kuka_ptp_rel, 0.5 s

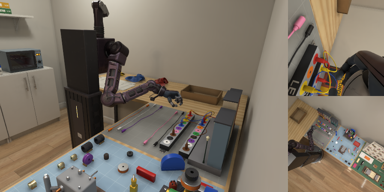R joints -30 5 66 128 9 -52 -40, 133 -579 93, -25 -80 -55, 93 -36 9, 9, tips 14 24 90, 15 54 92, 5 37 62, -8 34 54, -18 33 50. Torso joints 663. Base. Camera -728 -969 490, 75 56 -35, 61 -79 3

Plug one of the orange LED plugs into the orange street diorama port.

PTP_REL {A1 0.27, A2 0.85, A3 -0.13, A4 -1.23, A5 0.22, A6 -0.11, A7 -0.01}
GRIP(9.0)
SET_base({forward -44.5, left 78.2, turn_left -0.13})
